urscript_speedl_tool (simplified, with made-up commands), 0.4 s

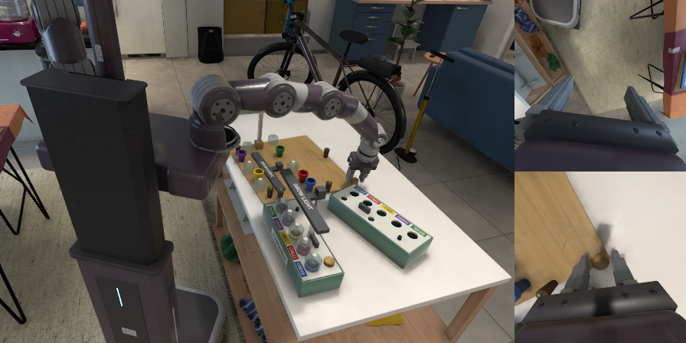R 419 765 1056, -2 97 24, 100 0 9, 41. L -656 508 1198, 0 100 0, -98 0 22, 94. Base. Camera 803, 4 58 81, 100 -6 0

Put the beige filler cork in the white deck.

right: speedl(in_tool([-0.002, 0.002, 0.000, 0.00, 0.00, 0.00]), a=5)
right: rq_move(251)
left: speedl(in_tool([0.000, 0.000, 0.000, 0.00, 0.00, 0.00]), a=5)
left: rq_move(0)
set_base([0.000, 0.000, 0.000])
